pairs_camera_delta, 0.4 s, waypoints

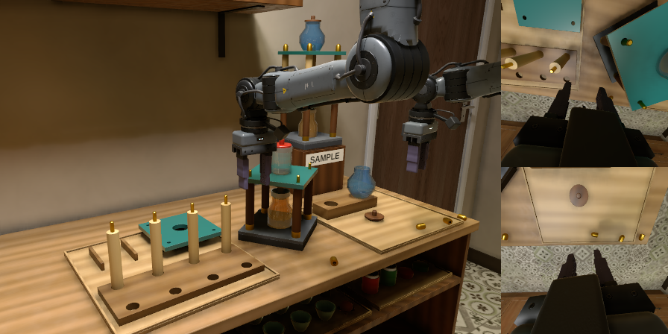R 452 -2 1101, -1 96 27, 74 -18 65, 36. L 9 34 966, 0 96 27, 85 -14 50, 50. Base. Camera 1292, 1 -96 -27

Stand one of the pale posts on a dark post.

R: position x=+0 y=+0 z=+0 | L: position x=-16 y=-6 z=-6 rotation rx=+3.0 ry=-7.2 rz=+0.5 | base forward=+0 left=+0 turn_left=+0.0
